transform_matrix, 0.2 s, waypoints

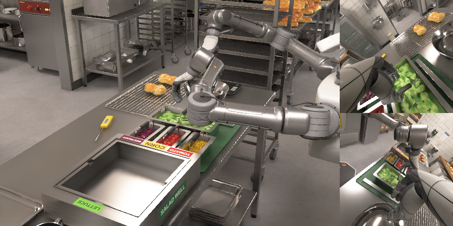R 688 -142 252, 1 -10 -99, -8 99 -10, 31, tips 11 7 134, 24 53 133, 6 54 131, -11 35 102. L 701 76 161, -11 -1 -99, -99 -8 11, 39, tips 14 -23 134, 25 -80 136, 6 -78 135, -11 -78 131. Base. Camera -183 1537 921, 50 -75 -44, -84 -55 -2
right matrix: -0.997 -0.080 0.007 0.688 -0.080 0.991 -0.103 -0.142 0.001 -0.103 -0.995 0.252; gripper: 0.031; thumb: 0.011 0.007 0.134; index: 0.024 0.053 0.133; middle: 0.006 0.054 0.131; ring: -0.011 0.035 0.102
left matrix: 0.083 -0.990 -0.111 0.701 -0.997 -0.082 -0.012 0.076 0.003 0.111 -0.994 0.161; gripper: 0.039; thumb: 0.014 -0.023 0.134; index: 0.025 -0.080 0.136; middle: 0.006 -0.078 0.135; ring: -0.011 -0.078 0.131
base: 0.000 0.000 0.000

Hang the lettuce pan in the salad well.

right matrix: -0.997 -0.080 0.007 0.688 -0.080 0.991 -0.102 -0.142 0.001 -0.103 -0.995 0.252
left matrix: 0.083 -0.991 -0.110 0.702 -0.997 -0.082 -0.011 0.079 0.002 0.110 -0.994 0.143; gripper: 0.038; thumb: 0.014 -0.022 0.134; index: 0.025 -0.078 0.136; middle: 0.006 -0.076 0.135; ring: -0.011 -0.077 0.131
